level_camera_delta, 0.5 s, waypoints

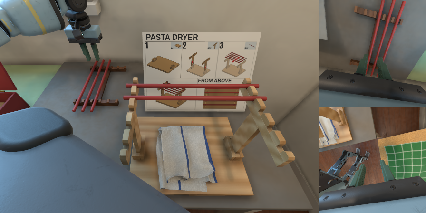R 448 228 -17, -18 98 10, 98 18 0, 40. L -276 355 561, -1 100 0, -100 -1 0, 26. Base. Head 31 50. Camera 511, 0 77 64, 100 0 0

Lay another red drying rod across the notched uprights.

R500500500 L501629502500501500500 B500500500
